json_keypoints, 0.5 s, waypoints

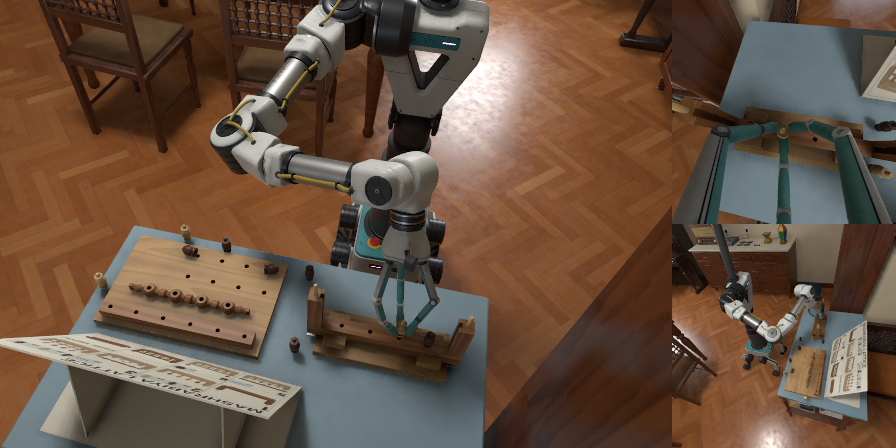R 656 23 890, 49 12 -87, -31 -90 -30, 16, tips 0 -15 199, 12 7 199, -13 7 199. Base. Camera 1143 -52 1758, -63 -8 -77, -18 98 5
{"arm": {"points": [597.3, 8.5, 993.6, 661.0, 39.4, 895.1, 650.0, 7.0, 884.3], "thumb": [0.0, -14.9, 198.5], "index": [11.6, 6.6, 198.7], "middle": [-12.9, 7.2, 199.0]}, "base": [0.0, 0.0, 0.000]}

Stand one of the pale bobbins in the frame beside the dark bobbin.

{"arm": {"points": [597.5, 8.4, 986.6, 659.0, 32.8, 885.9, 652.4, 13.5, 879.5], "thumb": [0.0, -5.3, 195.6], "index": [-1.4, -0.5, 193.8], "middle": [0.1, -0.1, 193.8]}, "base": [0.0, 0.3, 0.000]}
